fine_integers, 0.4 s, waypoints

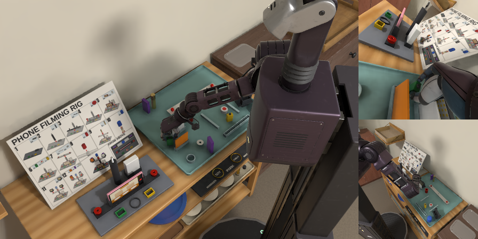R 380 -281 42, 0 0 -100, 95 31 0, 11, tips 12 23 104, 13 56 105, 5 37 60, -8 34 53, -18 33 48. Base. Camera 218 584 1184, 9 -65 -76, -99 -13 -1
38006,-28112,4250,-18456,-25385,-42,1082,1236,2300,10388,1289,5626,10481,495,3657,5970,-814,3382,5313,-1756,3334,4769,0,0,0

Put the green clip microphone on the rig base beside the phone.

37979,-28131,6292,-18457,-25393,-40,0,1400,3955,9902,1500,4025,9992,494,3659,5704,-814,3381,5119,-1778,3339,4476,2,4,-1
